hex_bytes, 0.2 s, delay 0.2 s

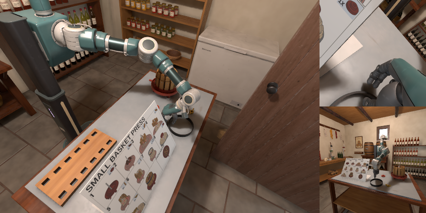R 113 692 541, 11 99 -2, -97 12 22, 26, tips 15 26 125, 24 67 125, 6 67 125, -10 40 66, -21 39 60. Base. Camera 1549, 6 72 69, 100 -8 0

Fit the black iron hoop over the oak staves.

80380080E800800800B99800800800800800800800800800800800800800800800800800800
